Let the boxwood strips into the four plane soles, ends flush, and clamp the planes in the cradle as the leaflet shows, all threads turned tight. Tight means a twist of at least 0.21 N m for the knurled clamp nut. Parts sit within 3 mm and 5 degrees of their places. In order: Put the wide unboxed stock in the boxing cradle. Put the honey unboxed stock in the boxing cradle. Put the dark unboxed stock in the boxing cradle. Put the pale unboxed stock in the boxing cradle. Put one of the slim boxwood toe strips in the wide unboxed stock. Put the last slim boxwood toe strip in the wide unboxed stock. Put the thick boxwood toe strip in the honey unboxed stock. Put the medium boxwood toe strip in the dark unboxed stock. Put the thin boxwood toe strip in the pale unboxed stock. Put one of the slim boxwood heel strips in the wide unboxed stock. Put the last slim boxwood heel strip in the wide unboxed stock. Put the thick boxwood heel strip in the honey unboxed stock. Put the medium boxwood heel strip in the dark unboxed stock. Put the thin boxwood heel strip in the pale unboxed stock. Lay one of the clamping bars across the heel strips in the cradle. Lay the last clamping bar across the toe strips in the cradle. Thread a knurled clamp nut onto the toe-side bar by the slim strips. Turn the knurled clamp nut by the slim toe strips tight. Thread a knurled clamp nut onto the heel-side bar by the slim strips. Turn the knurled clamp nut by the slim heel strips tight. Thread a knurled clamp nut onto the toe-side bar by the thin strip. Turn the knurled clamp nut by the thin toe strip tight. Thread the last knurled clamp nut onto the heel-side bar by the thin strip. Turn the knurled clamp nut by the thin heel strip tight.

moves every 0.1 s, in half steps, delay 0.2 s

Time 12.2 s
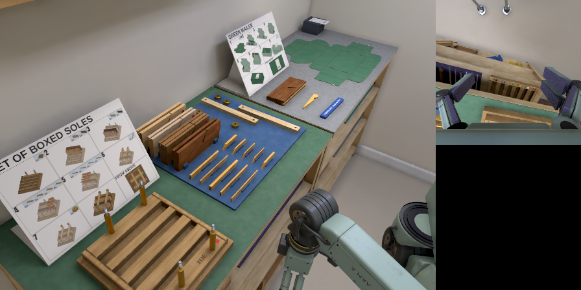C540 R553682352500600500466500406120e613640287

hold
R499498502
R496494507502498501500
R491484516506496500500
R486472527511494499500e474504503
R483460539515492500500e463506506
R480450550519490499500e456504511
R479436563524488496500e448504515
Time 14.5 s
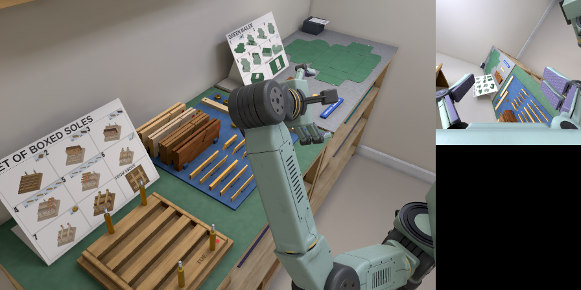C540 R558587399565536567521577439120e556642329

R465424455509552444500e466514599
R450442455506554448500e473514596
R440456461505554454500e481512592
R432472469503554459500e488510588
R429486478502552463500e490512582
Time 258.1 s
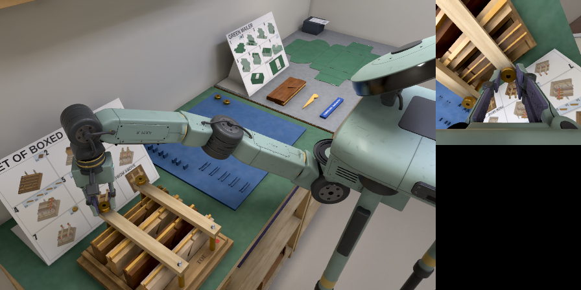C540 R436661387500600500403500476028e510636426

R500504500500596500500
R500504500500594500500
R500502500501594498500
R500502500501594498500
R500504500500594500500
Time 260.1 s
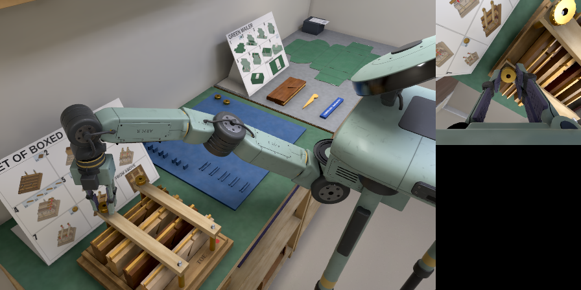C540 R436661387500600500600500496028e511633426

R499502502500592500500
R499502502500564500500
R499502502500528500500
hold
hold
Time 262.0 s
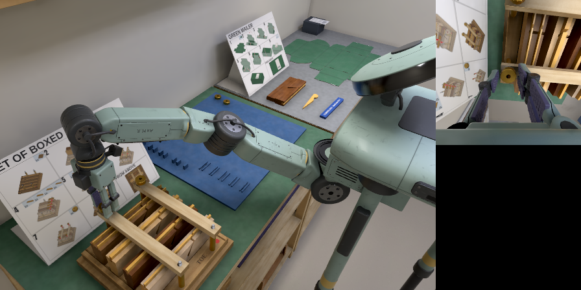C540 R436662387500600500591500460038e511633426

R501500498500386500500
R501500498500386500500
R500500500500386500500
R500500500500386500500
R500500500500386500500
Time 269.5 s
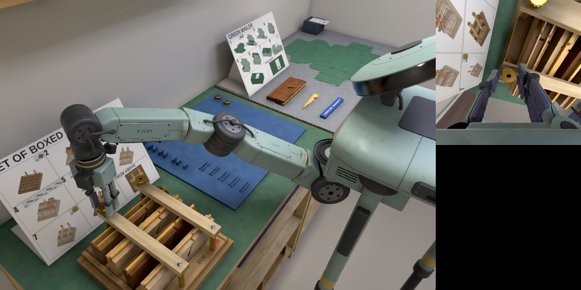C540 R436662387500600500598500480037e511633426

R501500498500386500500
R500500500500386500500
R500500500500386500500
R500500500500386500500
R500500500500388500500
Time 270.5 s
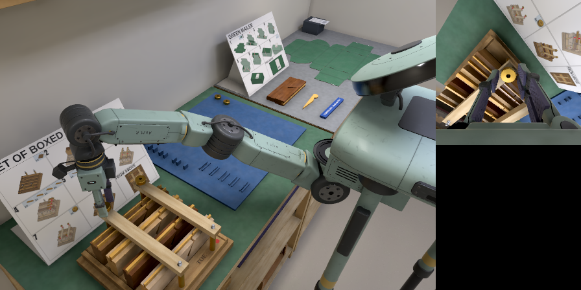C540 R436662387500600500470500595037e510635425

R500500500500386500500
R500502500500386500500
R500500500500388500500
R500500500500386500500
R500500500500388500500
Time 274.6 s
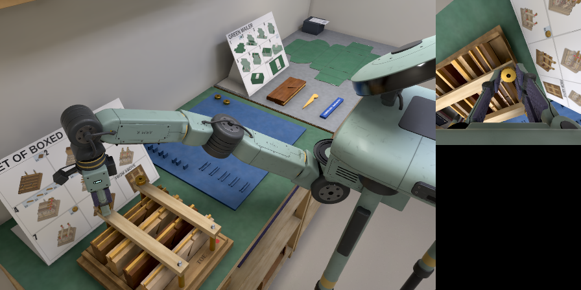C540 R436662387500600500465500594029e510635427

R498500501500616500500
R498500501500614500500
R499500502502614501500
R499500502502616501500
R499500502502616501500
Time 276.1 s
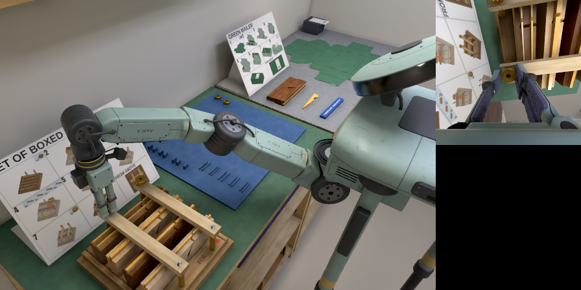C540 R436662387500600500573500431029e511633427

hold
hold
R501500498500490500500
R501500498500450500500
R501500498500408500500
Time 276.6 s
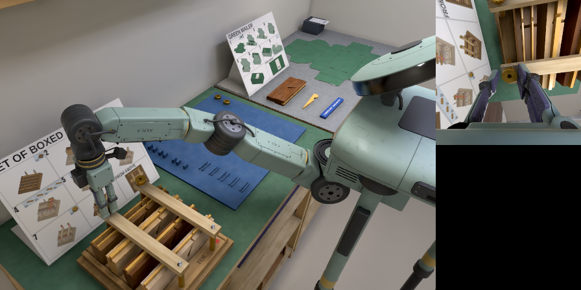C540 R436662388500600500573500431037e511633427

R500500500500386500500
R500500500502384501500
R500500500500386500500
R501500498500386500500
R500500500500386500500
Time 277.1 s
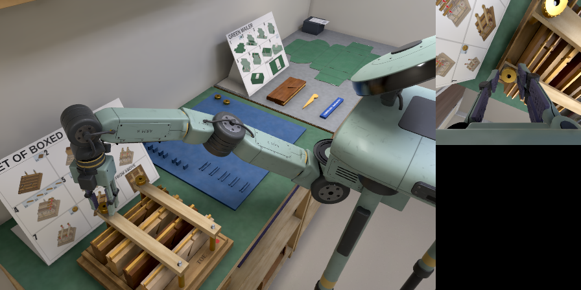C540 R436662387500600500600500500037e511634426

R500500500500386500500
R500500500500386500500
R501500498500386500500
R501500498500384500500
R500500500500386500500
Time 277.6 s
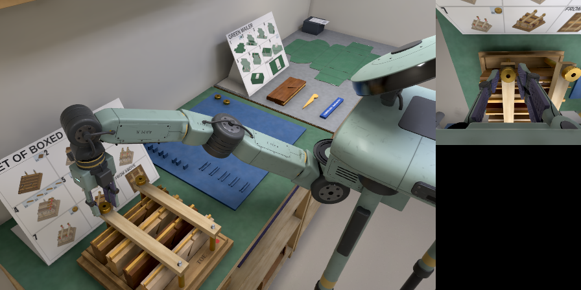C540 R436662387500600500551500586037e510635426

R500500500500384500500
R502500501500386500500
R502500501500386500500
R499500502500384500500
R500502500500386500500
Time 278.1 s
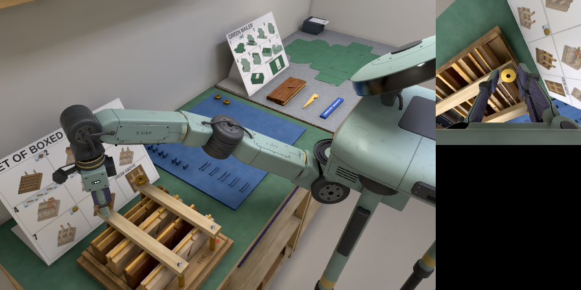C540 R436662387500600500451500587037e510635426

R500502500500386500500
R500500500500386500500
R499498502500386500500
R500500500500388500500
R500500500500384500500
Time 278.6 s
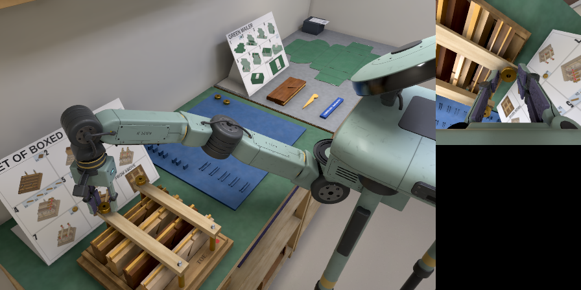C540 R436662387500600500400500500037e509636427

R500500500500386500500
R500500500500386500500
R499500502500386500500
R498500501500386500500
R498500501500384500500
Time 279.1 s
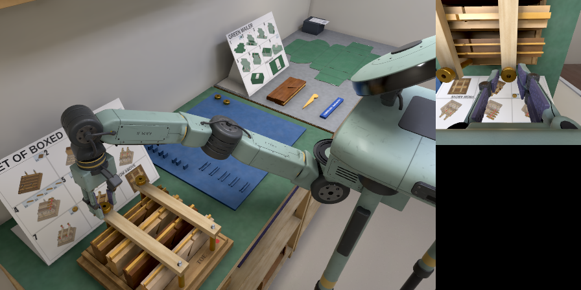C540 R436662387500600500450500414037e509637427

R501500498500396500500
R501500498500436500500
hold
hold
R500500500502500501487
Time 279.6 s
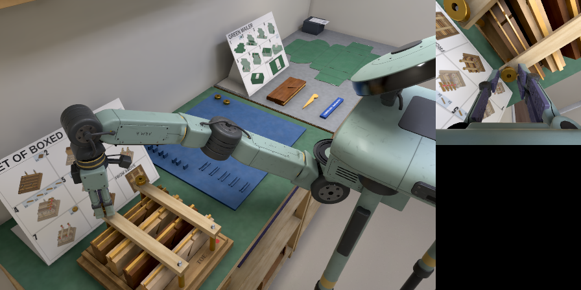C540 R436662387500600499536500407037e509637427

hold
hold
hold
hold
hold
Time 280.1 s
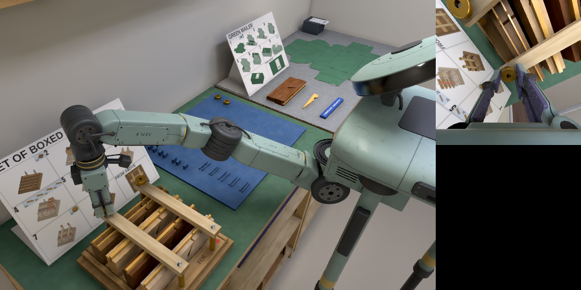C540 R436662387500600500537500407029e509637426

R499500502500510500493
R499500502500550500504
R500500500500592500500
R502500501500612500500
R502500501500614500500
R502500501500616500500
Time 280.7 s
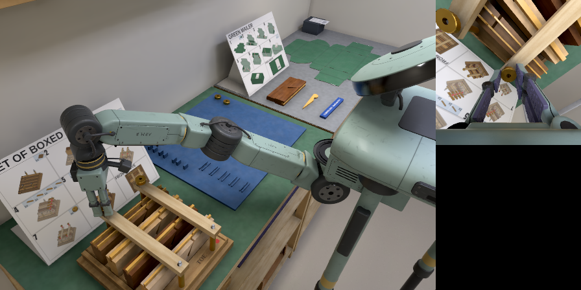C540 R436662387500600500504500400029e509637426

R500500500500616500500
R500500500500614500500
R500500500500616500500
R500500500500616500500
R500500500500614500500
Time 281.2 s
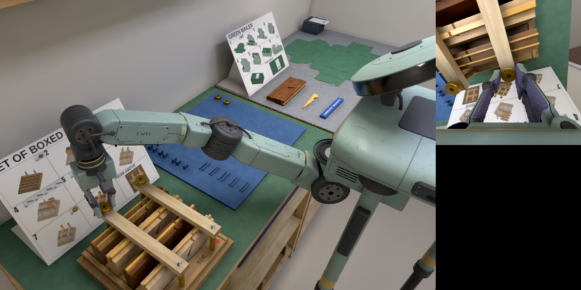C540 R436662387500600500416500446029e509636426

R500500500500616500500
R500500500500614500500
R500500500500614500500
R500500500502616501500
R498500499502614501500
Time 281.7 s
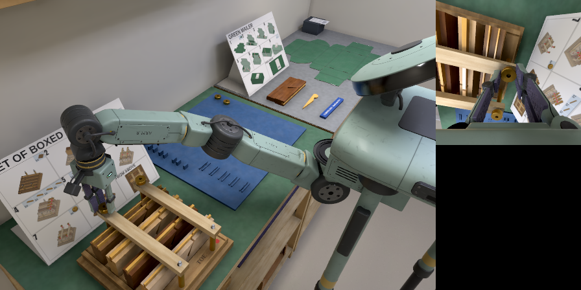C540 R436662387500600500411500546029e510636427

R498500499500614500500
R498500501500614500500
R498500501502616501500
R499500502502614501500
R499500502501614502500
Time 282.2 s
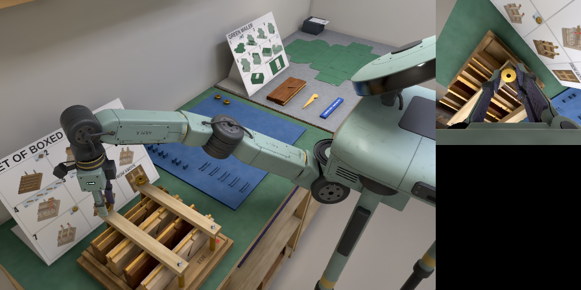C540 R436662387501600500496500600029e510635426

R499500502500616500500
R499500502500614500500
R499500502500614500500
R499500502502614501500
R499500502502616501500
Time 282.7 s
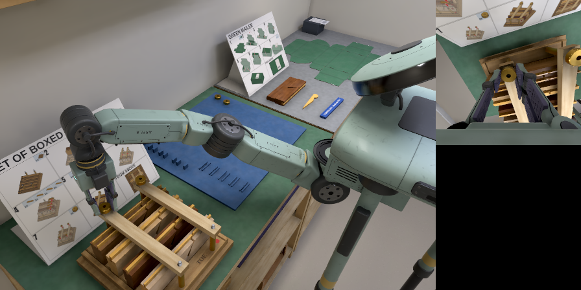C540 R436662387500600499584500554029e510634426

R499500502500614500500
R499500502500614500500
R499500502500604500500
R499500502500566500500
R499500502500526500500
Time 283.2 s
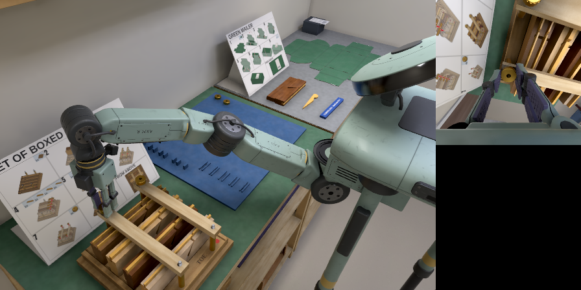C540 R436662387500600500590500455029e511633427

hold
hold
R499500502500498500510
R499500502500498500508
R500500500
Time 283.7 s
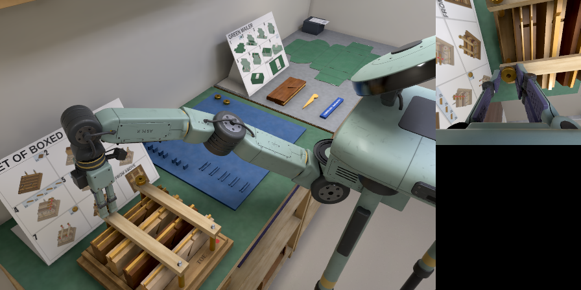C540 R436662387500600500572500431029e511633427

hold
R501500498500490500500
R500500500500452500500
R500500500500414500500
R500500500500396500500
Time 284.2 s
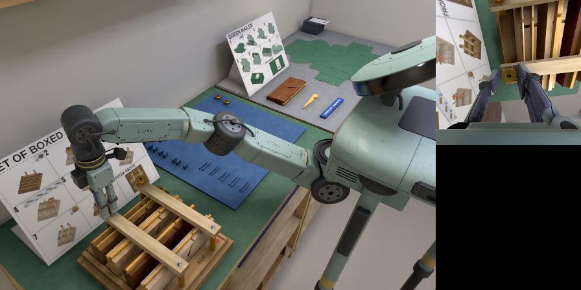C540 R436662387500600500575500433037e511633427

R501500498500394500500
R501502498500394500500
R500502500502392501500
R500500500502392501500
R501500498500392500500
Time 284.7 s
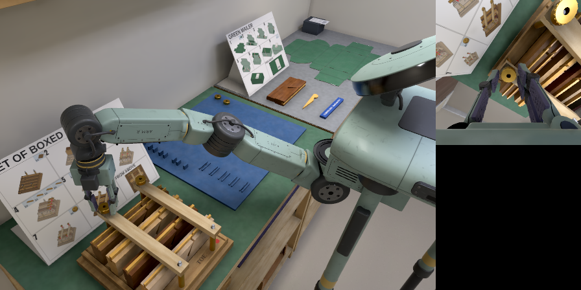C540 R436662387500600499599500515037e511634427

R500500500500394500500
R500500500500394500500
R500500500500392500500
R500500500500392500500
R500500500500392500500
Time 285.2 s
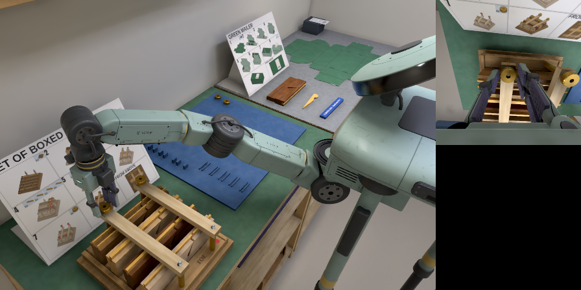C540 R436662387500600500543500590037e510635427

R500500500500394500500
R502500501501392498500
R502500501501394498500
R500500500500390500500
R500500500500394500500
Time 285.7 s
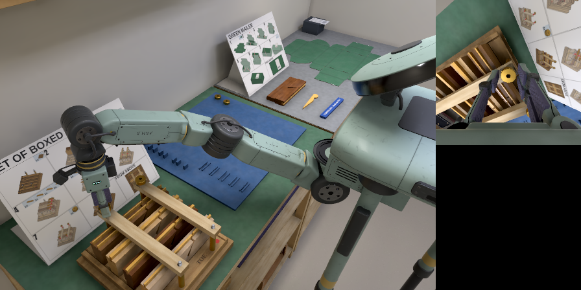C540 R436662387500600500449500586037e510636427

R500500500500392500500
R500500500500392500500
R499500502500392500500
R499500502500394500500
R500500500500394500500
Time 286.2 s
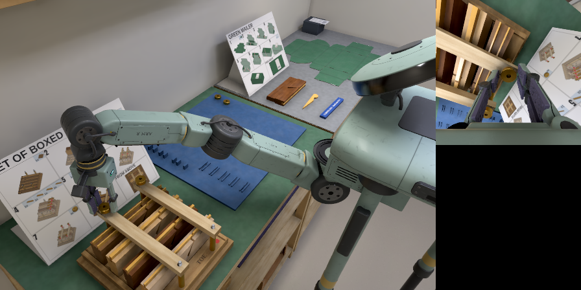C540 R436662387500600500400500505037e509636427

R500500500500404500500
R500500500500440500500
R500500500501478498500
hold
R500500500500500500481
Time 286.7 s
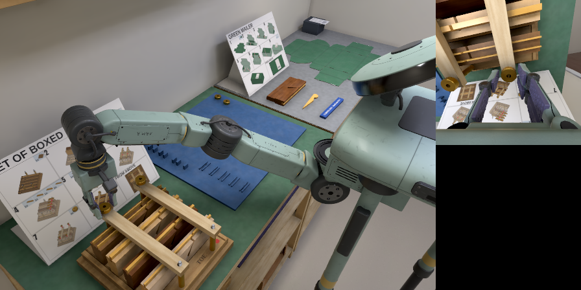C540 R436662387500600500429500429037e509637428

hold
hold
hold
hold
hold
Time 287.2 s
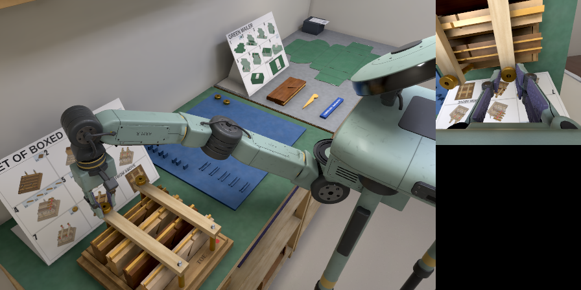C540 R436662387500600500431500428029e509637427

R500500500500510500500
R500500500500546500500
R500500500500584500500
R500500500500600500500
R500500500500604500500
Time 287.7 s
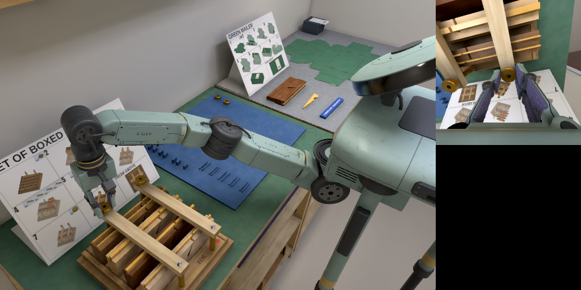C540 R436662387500600500421500438028e509637427

R500500500500602500500
R500500500500602500500
R500500500500604500500
R500500500500604500500
R498500499500602500500
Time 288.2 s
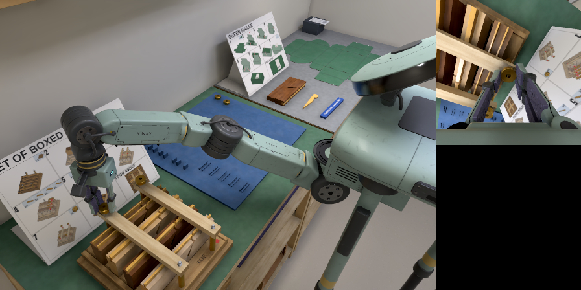C540 R436662387500600500403500526028e509636427

R498500499500604500500
R498500499500604500500
R498500499500602500500
R498500501500604500500
R498500501500602500500
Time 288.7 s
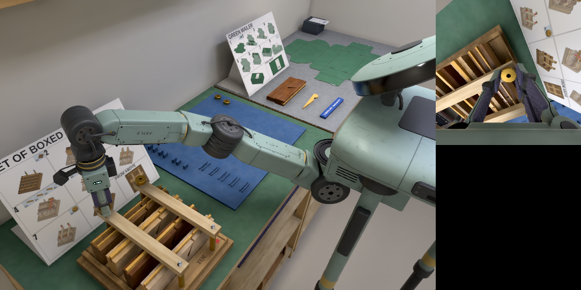C540 R436662387500600500465500594028e510636427

R498500501502604501500
R498500501502604501500
R499500502502602501500
R499500502502598501500
R499500502500580500500
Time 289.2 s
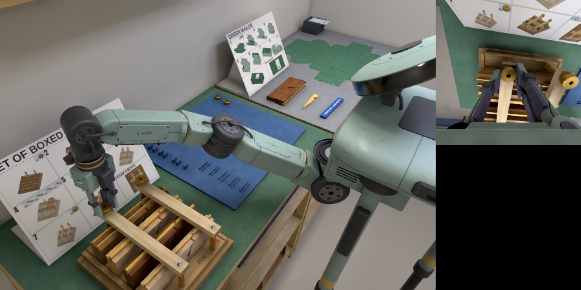C540 R436662387500600500555500583028e510635426

R499500502500562500500
R499500502502552501500
R499500502502550501500
R500500500500548500500
R500500500500546500500
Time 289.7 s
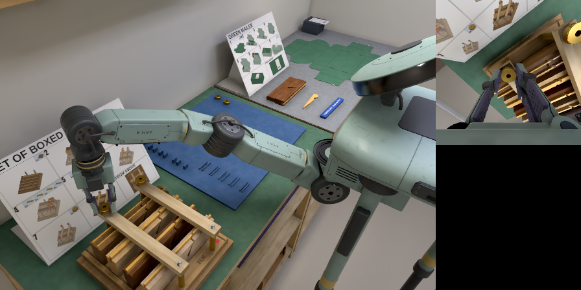C540 R436662387500600500595500530029e510634427

R500500500500536500500
R498500499500524500500
R500500500500500500500
hold
hold
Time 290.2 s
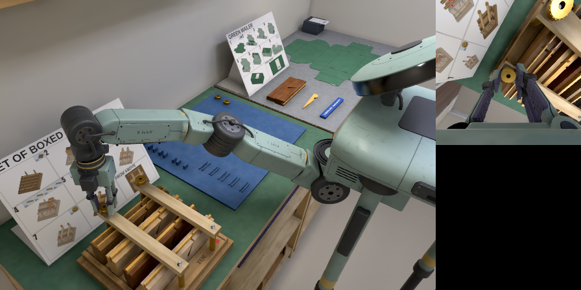C540 R436662387500600500600500496029e511634427

hold
hold
R500500500500498500516
hold
hold
hold
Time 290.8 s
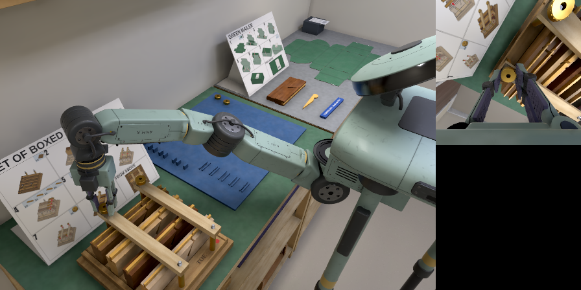C540 R436662387500600500600500499030e511634427

R500500500
hold
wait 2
R500478500499500504500
R502456507498498506500
R516448533498492508500
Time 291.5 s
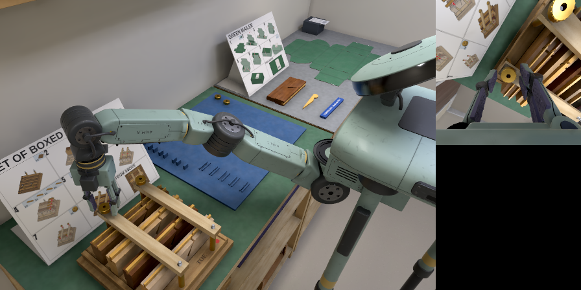C540 R436662387500600500600500499045e511634427

R528458564498486508500
R537482591499482504500
R544504603500480500500
R546516604501480498500
R545516606501480498500
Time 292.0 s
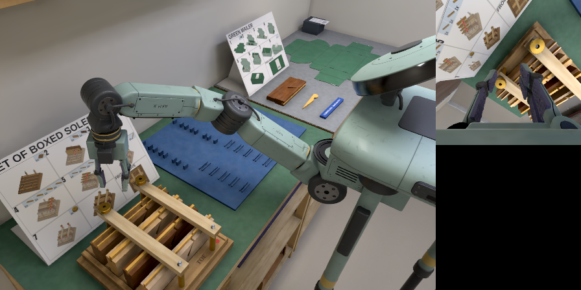C540 R442653402494600499599506510045e516627443

R545516606501478496500
R545516606501478496500
R545518606501478496500
R547518608501478498500
R547516606501478498500
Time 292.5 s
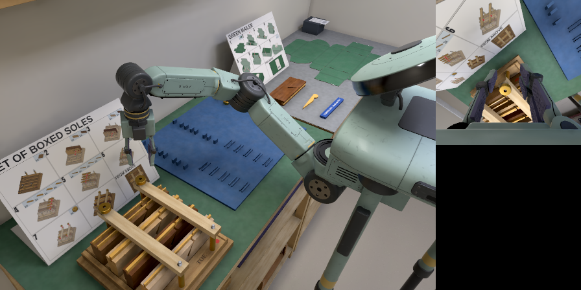C540 R454657429495600499596505529045e528627471

R544514603501480496500e554524567
R545516606501480496500
R545516606501480498500
R545516606501478498500
R544516603501478498500
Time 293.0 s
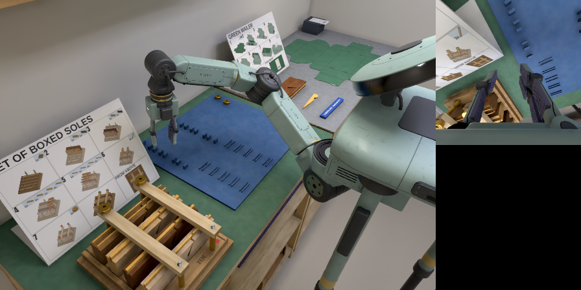C540 R466661457496600498588504547045e543632491

R544516603502480499500
R546516604502480499500
R545516606501480498500
R544516603501480498500e555514526
R544516603502480499500e557500518
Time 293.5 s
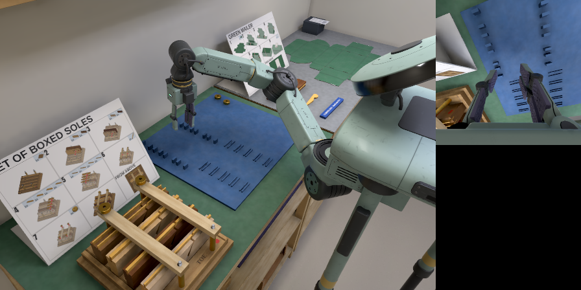C540 R478665485497600498578503563045e560638504

R546514604502478499500
R545514606502478499500
R544516603501480498500e542504512
R545516606501480498500e542494505
R546514604502478499500e536496504
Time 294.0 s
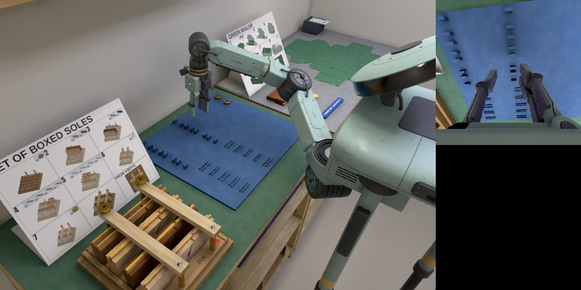C540 R490670512498600499564502577045e574642510

R544516603502478501500e525510507
R542516603502480501500e518516509
R545516606502480499500
R546514604502478499500
R544516603502478499500
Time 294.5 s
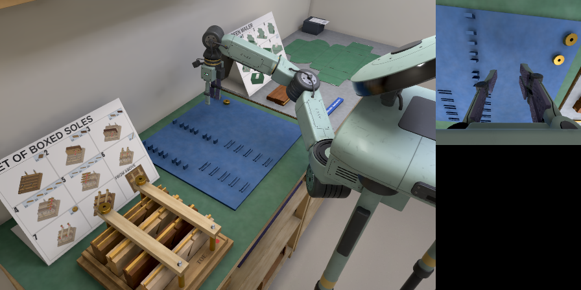C540 R502674540499600499548502588045e582643512

R543518601502480501500
R538520589502482501500
R532526577504484499500
R519536551504490499500
R507542527502494499500
